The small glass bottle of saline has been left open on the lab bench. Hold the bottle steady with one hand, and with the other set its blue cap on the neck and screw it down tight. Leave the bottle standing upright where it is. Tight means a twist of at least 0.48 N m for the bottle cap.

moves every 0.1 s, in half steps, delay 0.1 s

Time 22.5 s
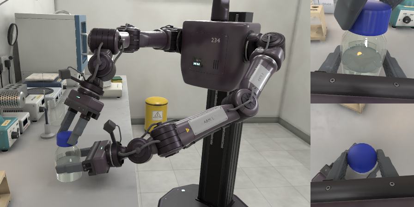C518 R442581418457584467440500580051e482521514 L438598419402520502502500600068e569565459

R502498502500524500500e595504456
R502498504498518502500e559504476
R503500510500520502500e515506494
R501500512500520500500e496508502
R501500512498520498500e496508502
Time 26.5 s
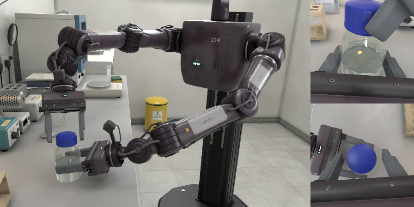C518 R443581418517584448405500468070e477521517 L438598419402520502502500600068e569565459

R509500509500474500500
hold
R503500508500498500500
hold
hold
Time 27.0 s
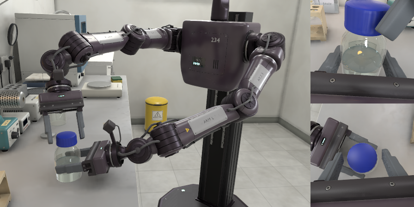C518 R443581418524584451410500455070e478522517 L438598419402520502502500600068e569565459

hold
R505498509500500500460
R505498509500500500460
R505498507500500500460
hold
R505498507500500500460
R505498507498500500460
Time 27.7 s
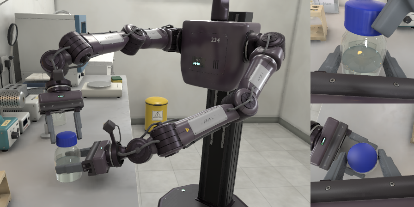C518 R443581418525584452411500455052e478522517 L438598419402521502502500600068e569565459

R505498507498500502490
R505498507500500500490
R503500506500510500490
R503502506498524500500e480492514
R503504506500534500500
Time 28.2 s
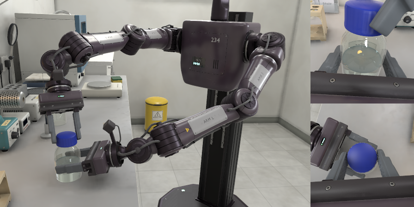C518 R443581418522584450408500460052e476520518 L438598419402520502502500600068e569565459

R503504506500540500500
R503504506500544500500
R501502506500552500500
R501502506500562500500
R499502506500566500500
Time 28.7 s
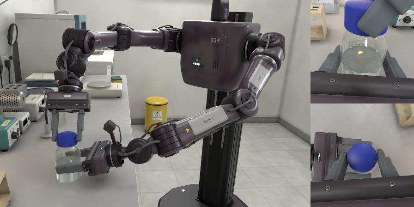C518 R443581418498584445400500504052e463522529 L438598419402520502502500600068e569565459

R499502506502568500500
R499500506502570500500
R501500506500570500500
R501500506500566500500
R502500504502558500500
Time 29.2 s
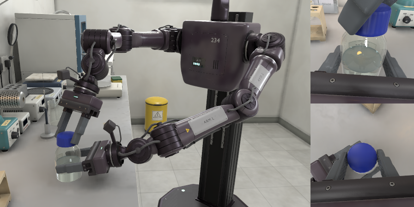C518 R442581418465584458423500564052e472523521 L438598420402520502503500600068e569565459

R502500504500552500500
R502498504500542500500
R502496504498528500500
R502496504498522502500e559502474
R501498506500520502500e529504489
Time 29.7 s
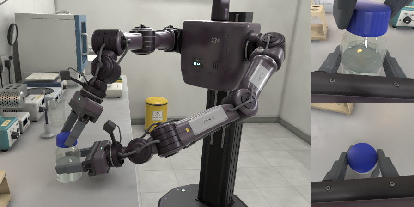C518 R442581418452584474453500588052e493522509 L439598419402520502502500600068e569565459

R501500512500522500500e502508498
R501498512500520500500e498508500
R501498510500522500500e504508498
R503498510500524500500e504512498
R503500510500518500500e500514500
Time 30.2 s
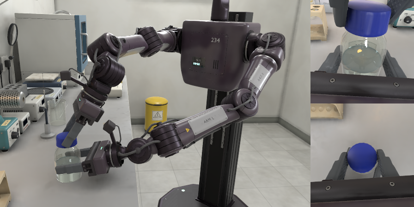C518 R442582418447584485473500596052e495523508 L438598419402521502502500600068e569565459

R503500510500508500500
hold
hold
R503498508500500500518
hold
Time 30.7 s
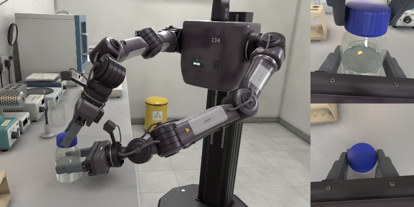C518 R442582419447584488479501598052e495524508 L438598419402520502502500600068e569565459

hold
hold
hold
hold
R501498508500498500500
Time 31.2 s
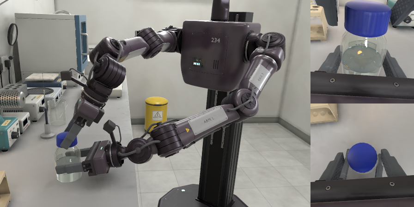C518 R442582419447584488479500598070e495524508 L438598419402521502502500600068e569565459

R501498506500486500500e477516508
R502496504500470500500e450532519
R499498506500452500500
R501500506500440500500
R505500507500434498500
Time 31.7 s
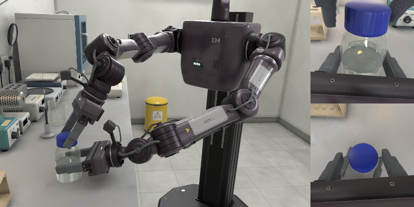C518 R442581418452584474452500588070e479532516 L438598419402521502502500600068e569565459

R506500505500432498500
R506498503500432500500
R506498501500432500500
R504496498500432500500
R504496500500434498500
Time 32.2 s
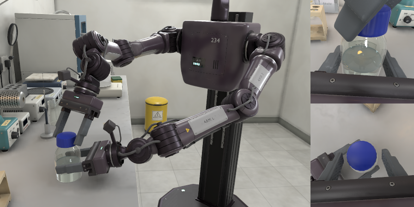C518 R443582418477584451409499541070e466535527 L438598419402521502502500600068e569565459

R504496502498434498500
R508500503498436500500
R506500503500454500500
R508500503500474500500
R514506504500482500500e544464463 Le492492501
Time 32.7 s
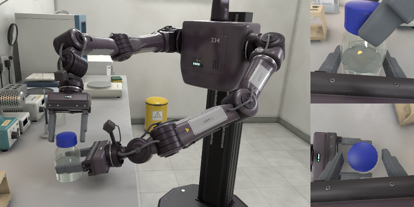C518 R443582418506584446401500489070e470527523 L438598419402520502502500600068e569565459

R505500507500484500500e555464460
R496480502496486504500
R501488506498486502500e500486500 Le490492503
R506506515504484498500e493502505
R510514519506482497500e509508495
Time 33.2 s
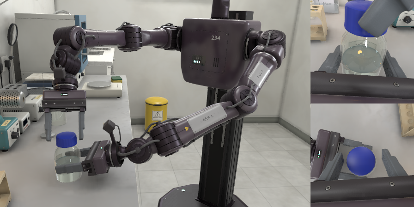C518 R443581417513583446403498475070e476521518 L438598419402520502502500600068e569565459

R507498511502478498500
R507498509500472500500
R507500511500478500500
R507502511500490500500
hold
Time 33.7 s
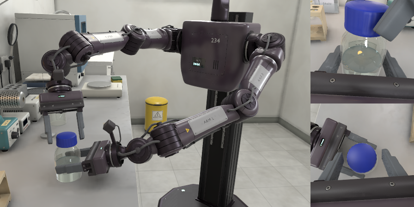C518 R443581418524584451410500456070e478522517 L438598419402520502502500600068e569565459

hold
R503500506500500500460
R503500506500500500460
R505498507500500500460
hold
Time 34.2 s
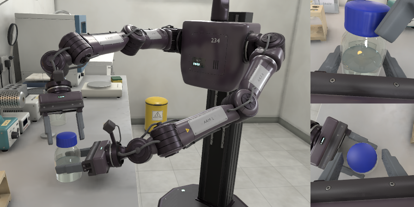C518 R443582418524584451411500455070e478522517 L438598419402520502502500600068e569565459

R505498509
R505498509500502500460
R505498509500502500490
R503500506500512500490e487492509
R503502506500528500490
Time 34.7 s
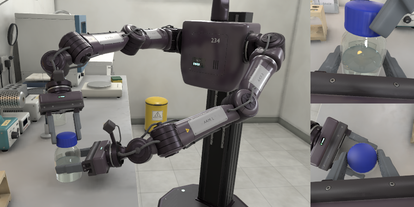C518 R443582418523584451410500457053e476520518 L438598419402520502502500600068e569565459

R503504508500544500500e451490541
R501502508500554500500e444496550
R501502508500560500500e460508538
R501500506500568500500e484508514
R499500506500574498500
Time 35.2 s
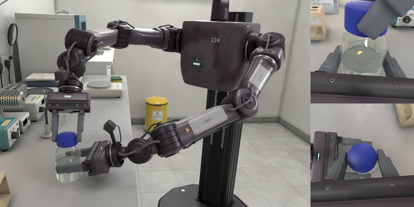C518 R443582418498584445400499504053e464519529 L438598419402520502503501600068e569565459

R499500506500576498500
R501500506500578500500
R501500506500578500500
R501500506500570500500
R502500504500548500500
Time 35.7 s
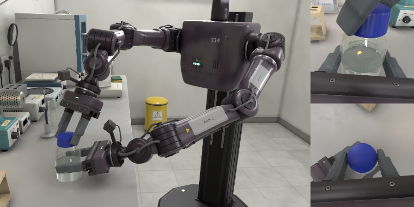C518 R442582418462584460427500569053e475520519 L438598420402520503503500600068e569565459

R502500504500528500500
R501500506500522500500
R499498506498522500500
R500496504498522500500
R501496506498522500500e583512463
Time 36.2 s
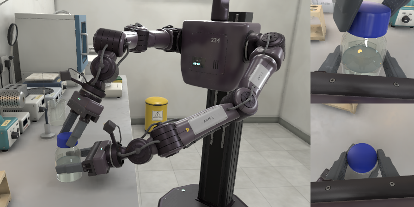C518 R442582418455584470445500584053e489521511 L439598419402521504504500600069e568564458

R504498504496520504500e553514480
R503498508498522504500e517510494
R499498510498528500500e504506498
R496500514498534498500e502506498
R498500516498528498500e500506500
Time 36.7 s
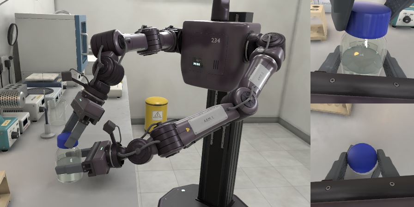C518 R442582418450584478460499591053e495522508 L439598419402521504504499600069e568564458

R502500514498514500500
hold
R501500510
hold
R501500510500506500530 L502498504500494500531
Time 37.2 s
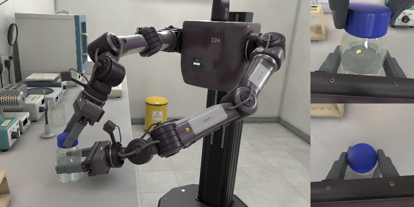C518 R442582418449584482466500594053e494522509 L439598419402521504505500600068e568564458

hold
hold
hold
hold
hold
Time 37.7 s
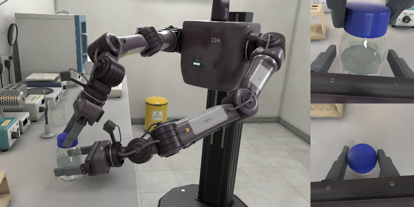C518 R442582419449584483468500595068e495522508 L439598419402521503503499600099e569565459

R503498508 L502496502
L502496502
hold
R503488508e492504503 L510494503
R503474508e483504506 L520492504
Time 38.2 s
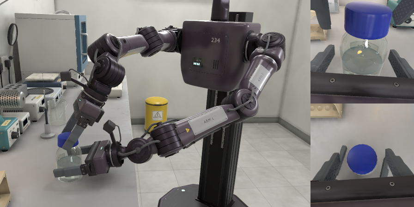C518 R442582419448584483468500595083e494522509 L439598419402521502502500600099e570566459

R501454506498490500500e483488506 L538490502
R501434508498478500500e479474510 L554486502
R500432514498468502500e451482523 L560484503
R499450526500460500500 L558482502
R493468542502458498500 L552482504
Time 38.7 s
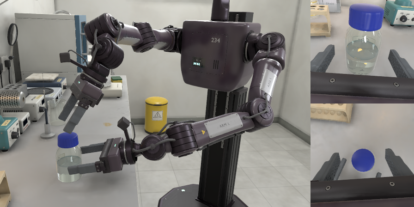C518 R442567419452583473451500587083e481519515 L451595419402521502502500600099e586574456

R488480555500460498500 L550480503
R487488563500462498500 L550478502
R487490565500468500500e428514572 L546472501
R487494559500476500500e446500569 L540470502
R491498543500484498500e465496546 L526474501
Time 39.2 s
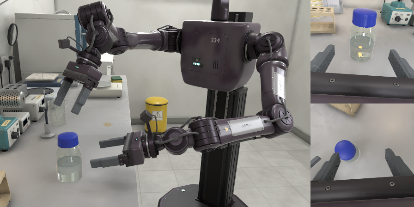C518 R438563435464583458424500565083e458524536 L464589419402521502502500600099e600576455

R495500528500490498500e481500526 L512482501
Re495496511
hold
R502496502 L500496500
hold
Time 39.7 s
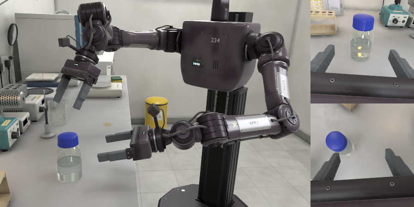C518 R437563439467584456420500560083e455523541 L467586419402521502502499600099e601576454

hold
hold
hold
hold
hold
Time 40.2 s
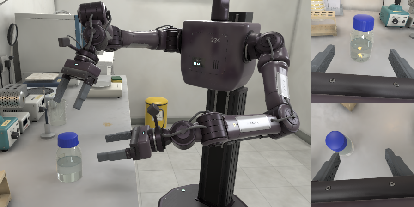C518 R437563440467584456420500560083e455523541 L467586419402521502502500600099e601576454

hold
hold
hold
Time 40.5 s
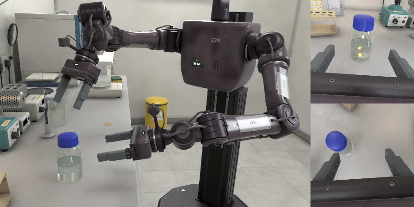C518 R437563440467584456420500560083e455523541 L467586419402521502502500600099e601576454

hold
hold
hold
hold
hold
hold
hold
hold
hold
hold
hold
hold
hold
hold
hold
R502498502
done
